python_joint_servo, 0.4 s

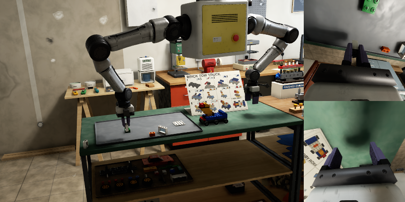R joints 18 82 -91 125 24 -46 -6, 140 -400 923, 0 0 -100, -98 18 0, 76. L joints 26 83 -91 114 41 -39 49, 193 461 912, 0 0 -100, -12 -99 0, 15. Torso joints 565. Camera -1247 892 1436, 89 -37 -26, -40 -92 -6
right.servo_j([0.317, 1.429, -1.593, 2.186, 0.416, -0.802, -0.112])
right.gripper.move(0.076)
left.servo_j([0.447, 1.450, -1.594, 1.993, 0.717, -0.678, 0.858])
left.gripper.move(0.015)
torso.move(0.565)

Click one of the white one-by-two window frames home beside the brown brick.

right.servo_j([0.317, 1.427, -1.593, 2.183, 0.416, -0.801, -0.112])
left.servo_j([0.566, 1.315, -1.640, 2.166, 0.636, -0.946, 0.794])
left.gripper.move(0.000)
torso.move(0.566)
